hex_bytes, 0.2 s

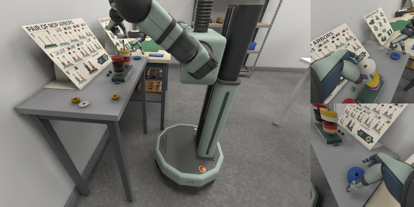R -135 292 1052, 14 87 -47, -95 -1 -31, 57, tips 13 -8 104, 12 86 105, 6 37 62, -8 34 55. L -176 132 817, 27 86 43, 86 -1 -52, 30, tips 12 -11 104, 12 -70 106, 5 -37 53, -8 -36 46. Base. Camera 1150, 0 57 82, 100 0 0

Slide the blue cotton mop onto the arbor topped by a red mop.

80080080080080080049E8008008008008008008008008008008008007EB816837800800800CF3800800800800800800800800800800800800800800800
